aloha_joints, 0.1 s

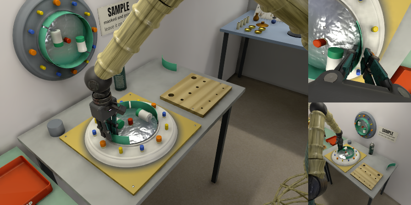R joints 128 -11 -4 90 15 -40 28, 824 -154 68, -1 0 -100, 56 83 -1, 18. Torso joints 630. Base. Camera 577 494 691, 9 -80 -59, -100 -9 -3
[2.241, -0.184, -0.067, 1.568, 0.258, -0.696, 0.496, 0.16, 0.630, 0.000, 0.000, 0.000]

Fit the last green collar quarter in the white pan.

[2.292, -0.169, -0.073, 1.585, 0.248, -0.733, 0.485, 0.16, 0.630, 0.000, 0.000, 0.000]
